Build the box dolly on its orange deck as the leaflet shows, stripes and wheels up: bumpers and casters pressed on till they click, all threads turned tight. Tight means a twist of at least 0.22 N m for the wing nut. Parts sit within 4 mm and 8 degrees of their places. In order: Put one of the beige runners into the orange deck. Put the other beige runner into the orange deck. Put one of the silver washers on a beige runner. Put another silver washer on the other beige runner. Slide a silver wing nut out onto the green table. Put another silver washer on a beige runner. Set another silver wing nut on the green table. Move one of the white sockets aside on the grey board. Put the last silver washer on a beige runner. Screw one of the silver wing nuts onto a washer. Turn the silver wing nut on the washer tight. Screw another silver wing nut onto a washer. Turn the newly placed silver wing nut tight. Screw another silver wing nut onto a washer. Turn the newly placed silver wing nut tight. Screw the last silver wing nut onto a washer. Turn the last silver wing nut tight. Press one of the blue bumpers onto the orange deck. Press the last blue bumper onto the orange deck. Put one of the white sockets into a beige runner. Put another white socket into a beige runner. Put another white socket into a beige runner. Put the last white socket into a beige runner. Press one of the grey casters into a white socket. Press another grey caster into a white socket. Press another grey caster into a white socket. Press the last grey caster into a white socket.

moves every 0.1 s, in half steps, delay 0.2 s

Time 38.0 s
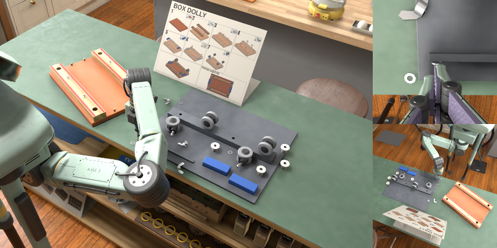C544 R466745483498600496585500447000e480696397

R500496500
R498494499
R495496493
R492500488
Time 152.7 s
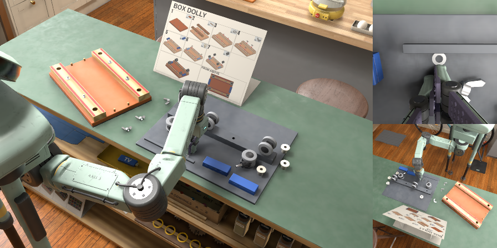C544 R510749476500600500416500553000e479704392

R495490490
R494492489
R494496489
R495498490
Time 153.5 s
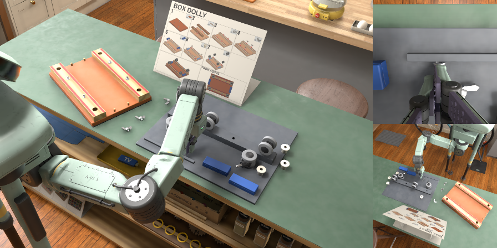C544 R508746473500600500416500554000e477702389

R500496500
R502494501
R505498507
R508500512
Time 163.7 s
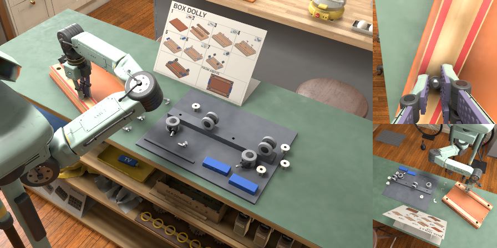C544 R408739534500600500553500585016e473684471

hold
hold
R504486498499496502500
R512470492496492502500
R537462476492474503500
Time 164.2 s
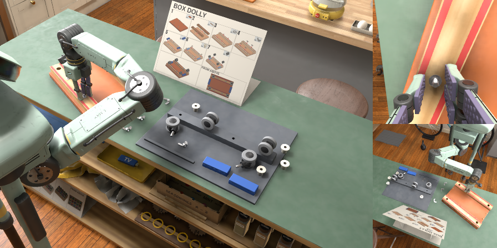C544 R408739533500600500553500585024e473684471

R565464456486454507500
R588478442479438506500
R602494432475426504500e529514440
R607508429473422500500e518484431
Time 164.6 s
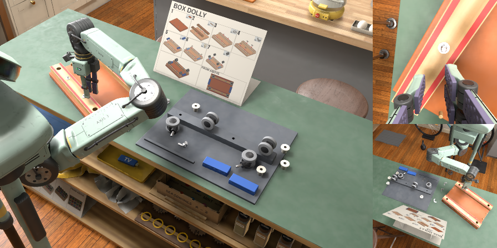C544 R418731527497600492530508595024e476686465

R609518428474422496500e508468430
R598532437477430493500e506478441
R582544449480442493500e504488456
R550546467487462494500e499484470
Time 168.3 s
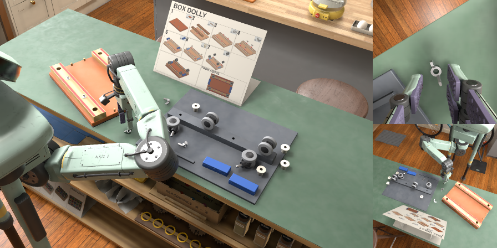C544 R453741499500600500453500589030e485694415

hold
hold
R500504500500490500500
R499508502500476500500
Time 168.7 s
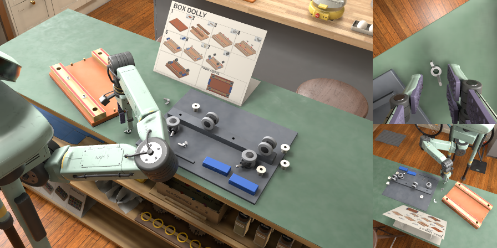C544 R453741499500600501453500588030e485695415

R499512502500460500500
R497516503498452499500
R497524503498460499500
R499530502500476500500
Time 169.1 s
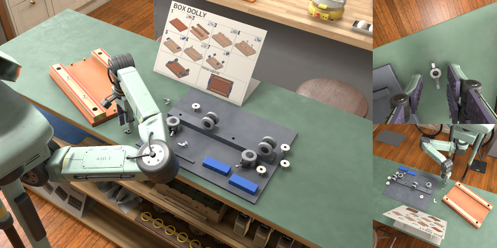C544 R453743499500600500439500579030e485697416

R500532500500490500500
R500530497500496500470
R500518500
hold
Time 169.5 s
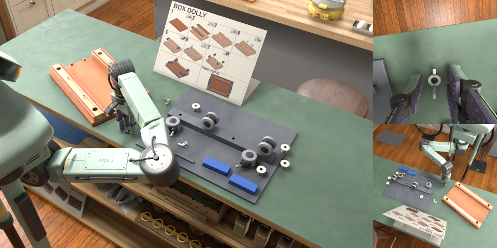C544 R453749499500600500424500565030e487703417

R500500500
hold
hold
hold
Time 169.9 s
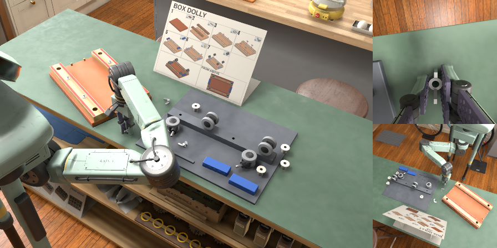C544 R453751499500600500423500564014e487704417

hold
hold
hold
R499486502
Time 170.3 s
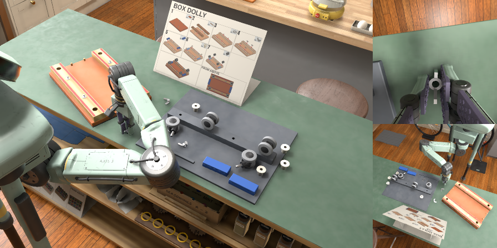C544 R453751499500600500424500564013e487704417

R498470506
R493450523500496500500e493444520
R486438543500490500500e487422542
R476440572500482500500e491438577
R469452596500478500500
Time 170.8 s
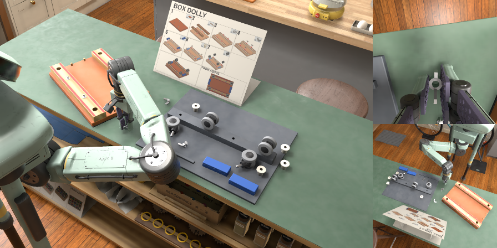C544 R452745501500600500423500564013e486698419

R467468607500476500500
R463480612502474501500
R462486613503474500500
R465490610501474498500
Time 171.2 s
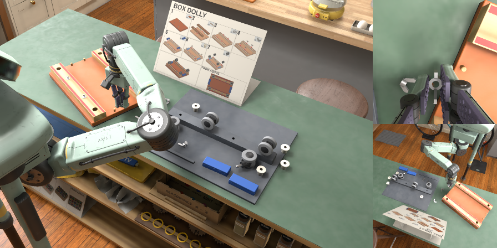C544 R446734520500600499414500551013e484688440

R465490610501474498500
R462490616503474500500
R465490613504474498500
R466490611503474500500
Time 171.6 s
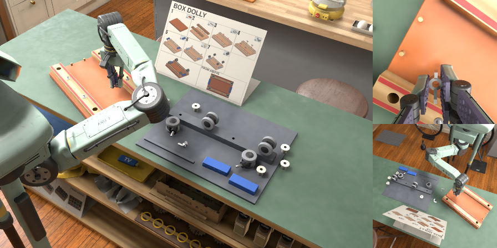C544 R438731545499600498406500533013e477687466

R465490613503474500500
R465492613503474500500
R467492604504476498500
R473494588503480497500
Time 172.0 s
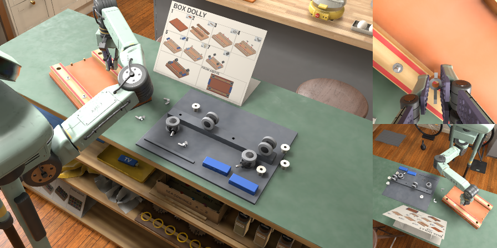C544 R431728569499600499401499514013e463688488

R480496565503484497500
R488498540504490498500
R497500519503496500500
hold
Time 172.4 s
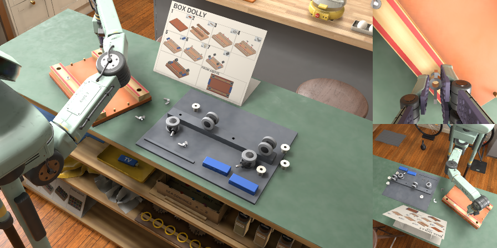C544 R424727588500600499400500499013e444689504

R502502501
hold
hold
hold
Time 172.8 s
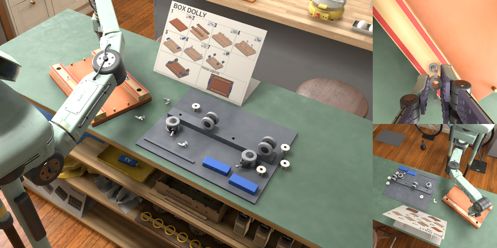C544 R424727591500600500400500497013e442689505

R503516500
R504532498
R504540498
R501536498
R500524500
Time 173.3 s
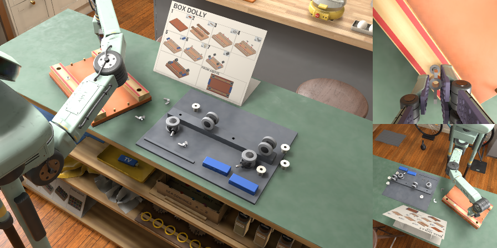C544 R424730591500600500400500497013e443690505

R500512500
R500510500
R500512500
R500510500
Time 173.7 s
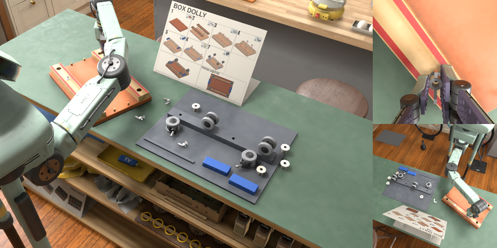C544 R425736590500600500400500497013e445693505

hold
hold
R500502500500548500500
R500502500500598500500
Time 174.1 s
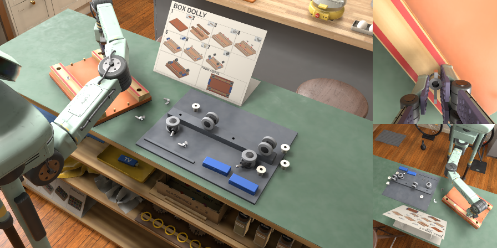C544 R424737590500600500400500497013e446694505

R500502500500618500500
R500502500500620500500
R500502500500618500500
R500502500500618500500
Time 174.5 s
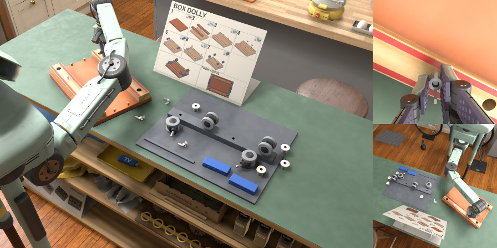C544 R424737590500600500415500552013e446693504

R500502500500620500500
R500502500500620500500
R500502500499618502500
R501502498499620502500
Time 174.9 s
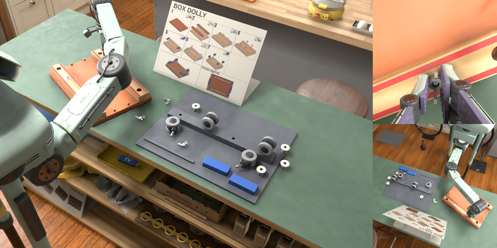C544 R424737590500600500476500597013e446691504

R501502498500618500500
R501500498498618499500
R501500498497620500500e491484498
R501500498500618500500
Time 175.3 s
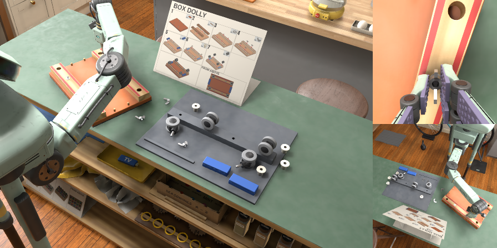C544 R424737590500600500569500573013e446690503

R501500498500620500500
R501500498497618500500
R501500498497618500500
R501500498498618499500
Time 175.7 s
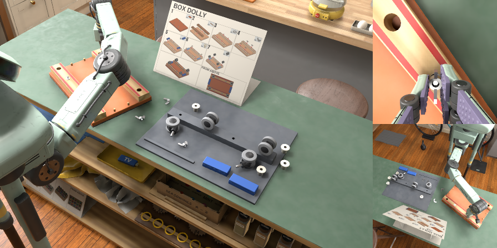C544 R424737590500600501600500491013e445687503

R501500498498618499500
R500500497500620500500
R500500497500620500500
R500500497497618500500
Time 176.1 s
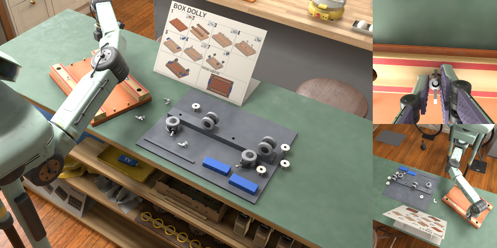C544 R424737591500600500556500417013e443684503

R500500497497618500500e497500500
R500500497499616502500
R500500497499616502500
R500500497499612502500
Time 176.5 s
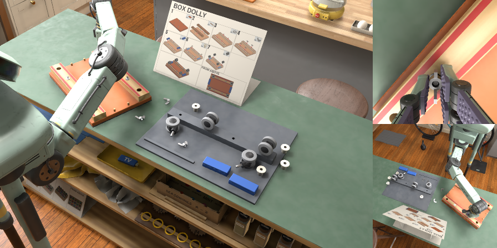C544 R424737591500600500470500405013e443682502

R498500499498570499500
hold
R498500499499504502500
hold
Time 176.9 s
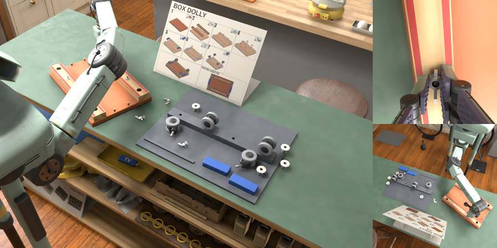C544 R424737590500600501415500447013e442680502

R498500499500500500513
hold
hold
hold
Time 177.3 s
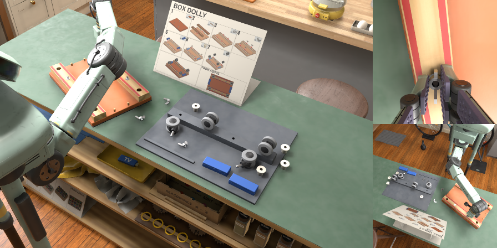C544 R424737590500600500413500451014e442680502

R500500500500492500519
R500500500500452500500
R500500500500408500500
R500500500500388500500
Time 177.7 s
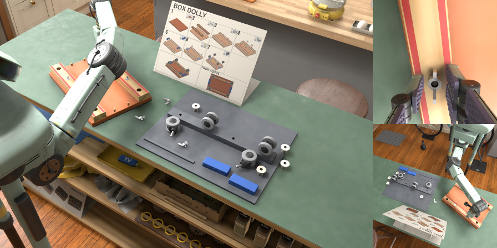C544 R424737590500600500414500448030e442680502

R500500500500384500500
R500500500500384500500
R500500500500386500500
R500500500500386500500
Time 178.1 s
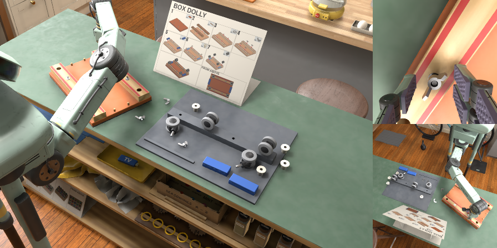C544 R424737590500600500475500403046e443683502

R500500500500386500500
R500500500500384500500
R500500500500382500500
R498500499500382500500
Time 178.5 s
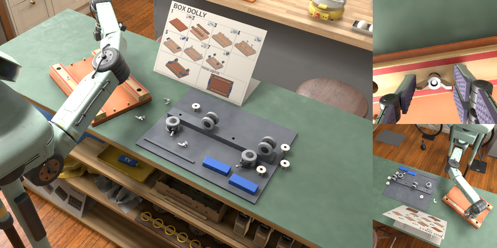C544 R424737590500600500556500417046e444686503

R500500500500384500500
R500500500500386500500
R500500500500384500500
R501502498500384500500
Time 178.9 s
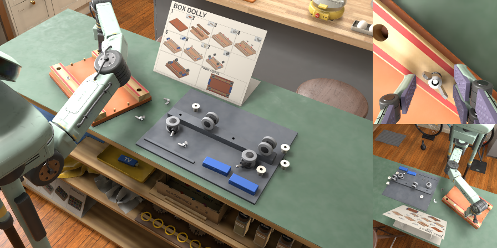C544 R424737590500600500600500490046e445689503

R501502498500384500500
R500500500500382500500
R500498500500386500500
R500500500500386500500
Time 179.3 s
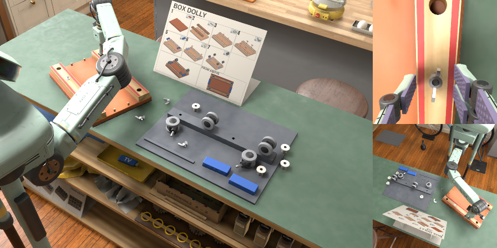C544 R424737590500600500571500571046e446691504

R502502501500386500500
R502500501500386500500
R500500500500384500500
R500500500500384500500
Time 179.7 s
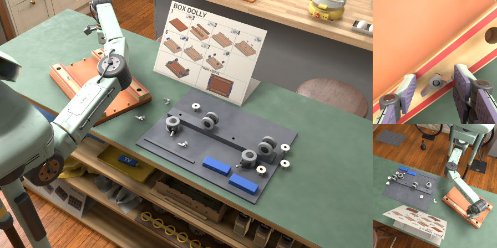C544 R424737590500600500493500600046e446692504

R499500502500384500460
R499500502500384500460
R500500500500394500460
R500500500500432500460
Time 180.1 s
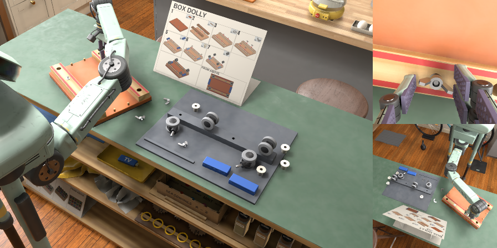C544 R424737590500600500418500558045e446694505

R500500500500484500500
R500500500500546500500
R504500498500594500500
R500500500500612500500
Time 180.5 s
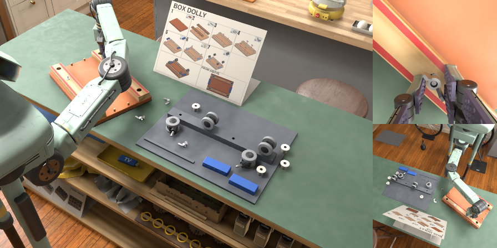C544 R424737590500600500401500512019e446695505

R501500498498618499500
R501500498500620500500
R501500498500620500500
R501500498500616500500
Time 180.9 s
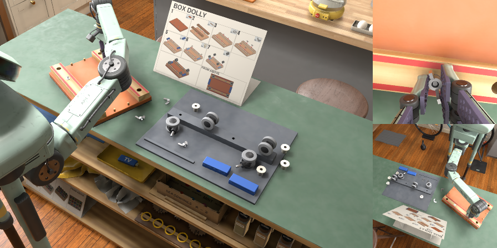C544 R424737590500600500437500578014e446694505

R501500498500618500500
R501500498500618500500
R501500498500618500500
R501500498500618500500
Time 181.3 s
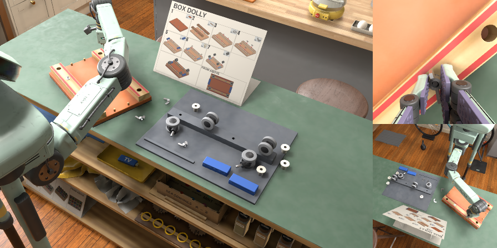C544 R424738590500600500520500598014e446692504

R501500498500618500500
R501500498499618502500
R501500498499618502500
R501500498500616500500
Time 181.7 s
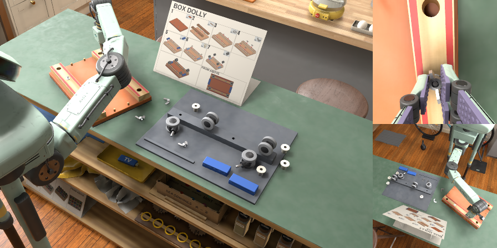C544 R424738590500600500589500546014e445690504

R501500498498616499500
R500500497500616500500
R500500497500618500500
R500500497497616500500
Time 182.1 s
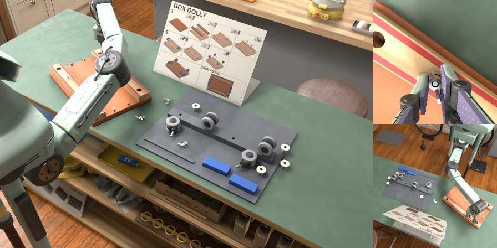C544 R424738591500600500592500461014e445688503

R500500497499616502500
R500500497499616502500
R500500497497620500500
R500500497497620500500e489480498
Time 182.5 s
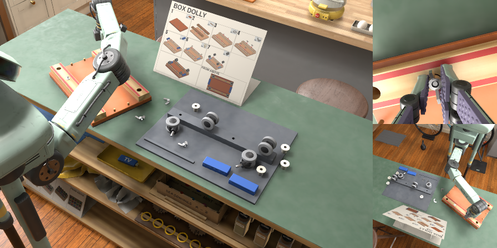C544 R424738591500600501529501404014e444686503

R498500499499618502500
R498500499500614500500
R498500499500612500500
R500500500499570502500
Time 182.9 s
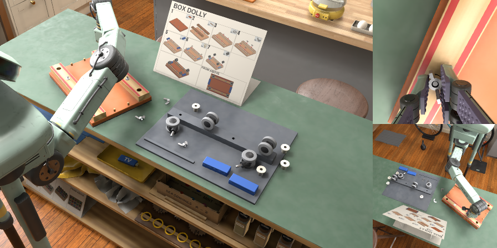C544 R424738590500600500445500417014e443682502

R500500500499524502500
hold
hold
R500500500500500500513
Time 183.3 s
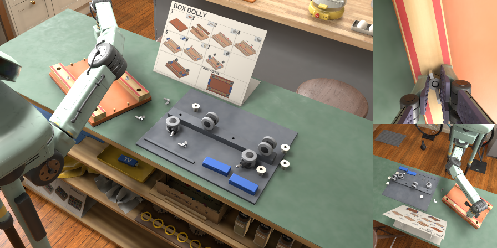C544 R424738590500600500410500456014e442681502

hold
hold
hold
hold
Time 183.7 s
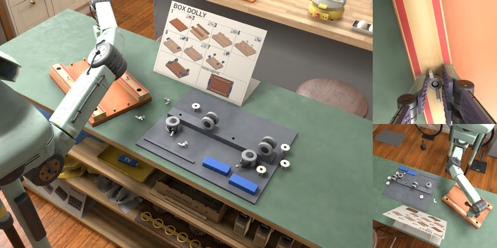C544 R424738590500600500410500456022e442681502

hold
R500500500500492500519
R500500500500450500500
R500500500500406500500
R500500500500386500500
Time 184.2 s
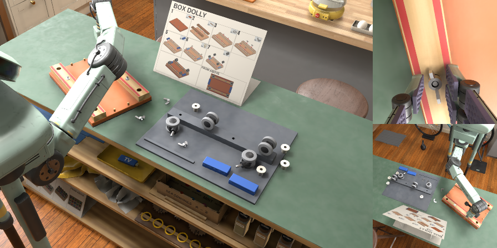C544 R424738590500600500411500454028e442681502

R500500500500378500500
R500500500500380500500
R500500500500380500500
R498500499500380500500
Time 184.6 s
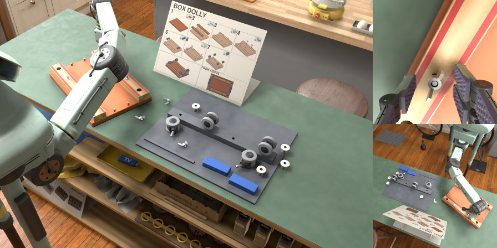C544 R424738590500600500459500409046e443684502

R498500499500382500500
R500500500500382500500
R500500500500382500500
R500502500500380500500
